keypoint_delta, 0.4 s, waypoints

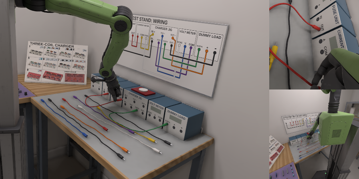R -50 478 1220, 38 91 -16, 2 17 99, 0, tips 17 35 106, 19 50 108, 6 44 65, -10 41 58. Base. Camera 536, 3 31 95, 99 -11 0

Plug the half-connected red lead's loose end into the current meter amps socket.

R498499502502498499501498499t501503499i501495497m500500500r500499500 B500500500
